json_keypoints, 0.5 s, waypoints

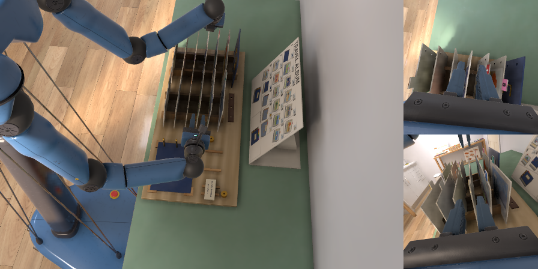R 501 116 157, 4 98 -17, 99 -6 -12, 24. L 533 540 219, -6 55 -83, 99 -6 -11, 24. Base. Camera 545 -805 1399, -2 57 -82, 100 4 0
{"right": {"points": [496.2, -2.4, 177.3, 479.0, 117.0, 159.1, 522.8, 114.3, 154.0]}, "left": {"points": [539.9, 474.0, 318.9, 554.5, 538.9, 216.6, 510.7, 541.5, 221.5]}, "base": [0.0, 0.0, 0.000]}

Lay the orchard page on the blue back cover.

{"right": {"points": [495.9, -2.4, 159.3, 478.8, 117.0, 141.0, 522.5, 114.4, 135.9]}, "left": {"points": [540.2, 474.0, 301.2, 554.8, 539.0, 199.0, 511.0, 541.6, 203.9]}, "base": [0.1, 0.0, 0.000]}
